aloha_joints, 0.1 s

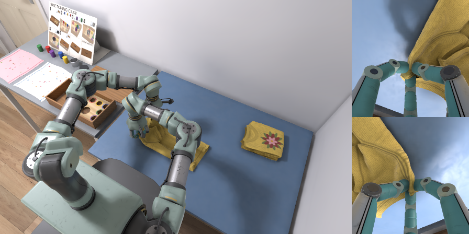R joints 87 -10 -92 80 -126 105 122, 430 159 54, 0 2 -100, -42 91 1, 3, tips 0 -9 144, 8 5 144, -8 5 144. L joints 95 27 -105 84 -112 93 -88, 561 155 52, 0 0 -100, -42 -91 0, 3, tips 0 10 143, 10 -4 144, -6 -3 142. Torso joints 299. Base. Camera -24 -304 1016, 53 30 -79, 50 -86 1
[1.663, 0.476, -1.836, 1.463, -1.955, 1.631, -1.527, 0.02, 0.000, 0.010, 0.143, 0.010, -0.004, 0.144, -0.006, -0.003, 0.142, 1.518, -0.171, -1.608, 1.399, -2.203, 1.835, 2.127, 0.02, 0.000, -0.009, 0.144, 0.008, 0.005, 0.144, -0.008, 0.005, 0.144, 0.299, 0.000, 0.000, 0.000]

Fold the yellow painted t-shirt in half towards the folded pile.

[1.697, 0.452, -1.829, 1.457, -1.938, 1.664, -1.529, 0.08, 0.000, -0.006, 0.134, -0.015, 0.008, 0.125, 0.015, 0.008, 0.125, 1.550, -0.127, -1.586, 1.463, -2.185, 1.855, 2.135, 0.10, 0.000, 0.009, 0.133, -0.017, -0.009, 0.124, 0.016, -0.009, 0.124, 0.299, 0.000, 0.000, 0.000]
